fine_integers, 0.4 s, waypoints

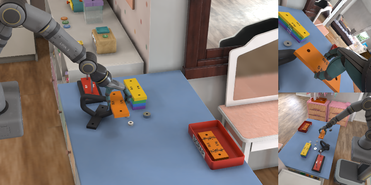R 531 -45 137, 0 0 -100, 100 -1 0, 49, tips 13 9 105, 19 71 105, 4 71 105. Base. Camera 209 -1489 1081, 23 82 -52, 96 -26 2
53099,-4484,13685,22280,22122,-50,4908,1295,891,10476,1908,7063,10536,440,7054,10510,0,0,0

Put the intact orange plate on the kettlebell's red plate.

50343,11536,18089,22279,22134,-25,3437,1783,5814,8452,1766,4428,9930,422,4337,9602,5,-6,0
